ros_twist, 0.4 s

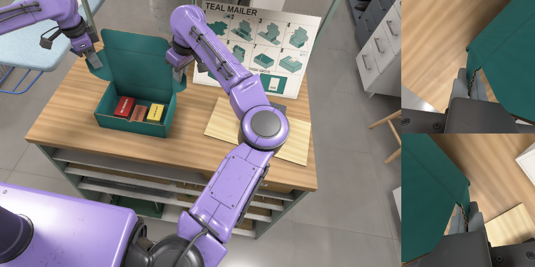R 607 -123 174, 11 15 -98, 86 -51 2, 7. L 601 151 174, 12 -15 -98, -82 -57 -1, 7. Camera 13 -270 749, 56 6 -83, 18 -98 6

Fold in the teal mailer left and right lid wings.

right_twist: {linear: {x: -0.044, y: 0.037, z: -0.008}, angular: {x: 0.10, y: -0.20, z: -1.30}}
right_gripper: {position: 0.007}
left_twist: {linear: {x: -0.041, y: -0.039, z: -0.009}, angular: {x: -0.08, y: -0.19, z: 1.28}}
left_gripper: {position: 0.006}
